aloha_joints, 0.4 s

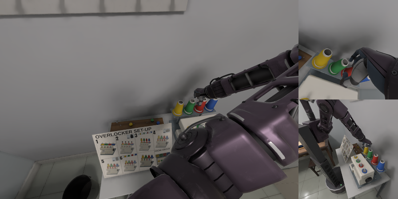R joints 28 136 -84 127 21 -18 112, 194 -530 330, 0 0 -100, 68 -73 0, 23, tips 13 15 90, 13 64 92, 6 36 63, -8 33 56, -18 33 50. Torso joints 771. Base. Head -45 46. Camera 106 -61 753, 49 -49 -72, -71 -71 0
[0.483, 2.366, -1.458, 2.212, 0.371, -0.320, 1.962, 0.28, 0.013, 0.015, 0.090, 0.013, 0.064, 0.092, 0.006, 0.036, 0.063, -0.008, 0.033, 0.056, -0.018, 0.033, 0.050, 0.771, 0.000, 0.000, 0.000, -0.785, 0.804]

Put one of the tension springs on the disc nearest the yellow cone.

[0.482, 2.367, -1.455, 2.218, 0.372, -0.325, 1.962, 0.28, 0.013, 0.015, 0.090, 0.013, 0.064, 0.092, 0.006, 0.036, 0.063, -0.008, 0.033, 0.056, -0.018, 0.033, 0.050, 0.771, 0.002, 0.012, 0.098, -0.782, 0.804]
